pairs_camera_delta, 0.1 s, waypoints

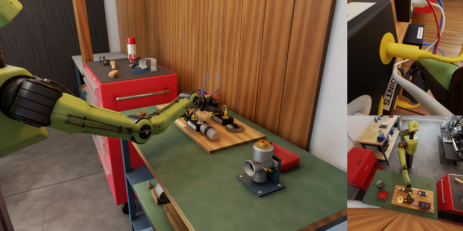R 224 -18 1251, 88 41 24, -4 -42 90, 0, tips 13 38 105, 18 59 108, 6 45 62, -11 43 56. Base. Camera 518, -3 -93 -38

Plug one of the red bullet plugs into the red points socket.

position x=+1 y=+13 z=+4 rotation rx=-0.9 ry=-0.1 rz=+0.7 thumb thumb_x=+8 thumb_y=+22 thumb_z=-14 index index_x=+6 index_y=-23 index_z=-17 middle middle_x=+0 middle_y=+0 middle_z=+0 ring ring_x=+1 ring_y=-1 ring_z=+0 | base forward=-1 left=+0 turn_left=+0.0
